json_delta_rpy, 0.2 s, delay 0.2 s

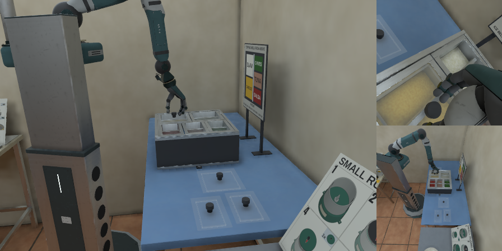R 312 -352 960, -16 26 -95, 51 -80 -30, 46, tips 15 19 124, 24 81 126, 7 79 125. Base. Camera -1029 -772 1326, 92 24 -30, 24 -97 -4

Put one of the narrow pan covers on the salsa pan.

{"arm": {"position": {"x": 0.0, "y": -0.2, "z": 24.3}, "grip": 0.47, "index": {"index_x": 0.2, "index_y": -2.1, "index_z": 0.2}, "middle": {"middle_x": -1.0, "middle_y": -0.7, "middle_z": 0.2}}}
